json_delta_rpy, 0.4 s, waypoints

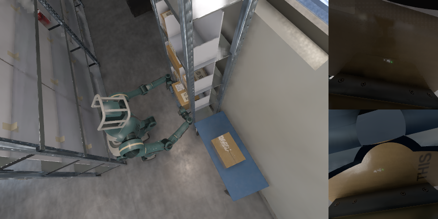R 515 94 218, -14 99 0, 1 0 -100, 80. L 514 211 218, -14 -99 0, 0 0 100, 78. Base. Camera 411 -545 1619, -2 41 -91, 92 -36 -19

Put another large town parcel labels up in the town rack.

{"right": {"position": {"x": 5.4, "y": -3.3, "z": -0.1}, "rotation": {"roll": -0.1, "pitch": -0.1, "yaw": -5.2}}, "left": {"position": {"x": 7.1, "y": 3.4, "z": 0.2}, "rotation": {"roll": 0.1, "pitch": 0.0, "yaw": 5.2}}, "base": {"forward": 0.1, "left": 0.0, "turn_left": 0.0}}
